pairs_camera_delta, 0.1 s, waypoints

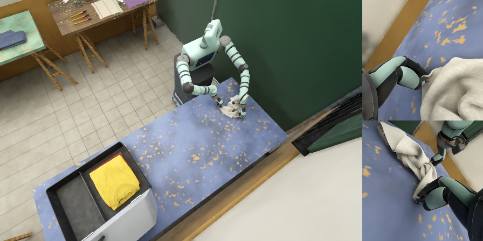R 359 -141 1588, 5 48 88, 78 53 -33, 1, tips 14 35 103, 18 50 105, 4 46 103. L 543 -41 1549, -2 39 92, -33 -87 36, 0, tips 13 -38 101, 18 -47 104, 4 -45 103. Base. Camera 1397, 1 -42 -91

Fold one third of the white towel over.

R: position x=-2 y=-4 z=-17 rotation rx=+0.8 ry=-0.6 rz=+0.6 grip=-1 thumb thumb_x=+4 thumb_y=+31 thumb_z=-19 index index_x=-1 index_y=-25 index_z=-12 middle middle_x=-1 middle_y=-10 middle_z=-5 | L: position x=+0 y=-7 z=-14 rotation rx=-0.7 ry=+0.2 rz=-0.1 thumb thumb_x=+5 thumb_y=-29 thumb_z=-18 index index_x=-2 index_y=+22 index_z=-11 middle middle_x=+0 middle_y=+7 middle_z=-3 | base forward=+0 left=+0 turn_left=+0.0
